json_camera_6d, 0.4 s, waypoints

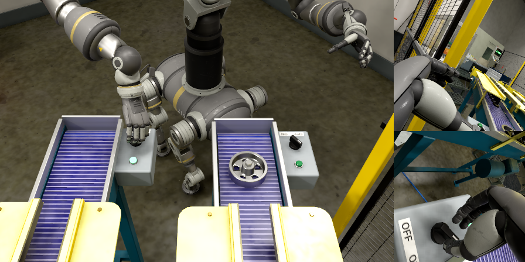R -166 5 976, -30 62 72, 52 74 -42, 24, tips 13 22 104, 17 58 105, 3 59 105, -10 59 102, -24 61 92. L 423 -217 1014, -75 60 -28, -58 -38 72, 81, tips 13 10 103, 18 -89 104, 3 -89 105, -11 -90 102, -24 -88 86. Camera 770, 0 -67 -74
{"right": {"position": [-0.166, 0.005, 0.976], "rotation": [0.797, -0.249, 0.551, 0.523, 0.741, -0.421], "gripper": 0.024, "thumb": [0.013, 0.022, 0.104], "index": [0.017, 0.058, 0.105], "middle": [0.003, 0.059, 0.105], "ring": [-0.010, 0.059, 0.102], "little": [-0.024, 0.061, 0.092]}, "left": {"position": [0.423, -0.217, 1.014], "rotation": [-0.323, -0.704, -0.632, -0.578, -0.382, 0.721], "gripper": 0.081, "thumb": [0.013, 0.010, 0.103], "index": [0.018, -0.089, 0.104], "middle": [0.003, -0.089, 0.105], "ring": [-0.011, -0.090, 0.102], "little": [-0.024, -0.088, 0.086]}}

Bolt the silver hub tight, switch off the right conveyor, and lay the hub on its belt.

{"right": {"position": [-0.167, 0.014, 0.989], "rotation": [0.797, -0.250, 0.550, 0.523, 0.741, -0.421], "gripper": 0.025, "thumb": [0.013, 0.020, 0.104], "index": [0.017, 0.057, 0.105], "middle": [0.003, 0.059, 0.105], "ring": [-0.010, 0.060, 0.102], "little": [-0.023, 0.061, 0.092]}, "left": {"position": [0.423, -0.218, 1.014], "rotation": [-0.324, -0.704, -0.632, -0.578, -0.382, 0.721], "gripper": 0.081, "thumb": [0.013, 0.010, 0.103], "index": [0.018, -0.089, 0.104], "middle": [0.003, -0.089, 0.105], "ring": [-0.011, -0.090, 0.102], "little": [-0.024, -0.088, 0.086]}}
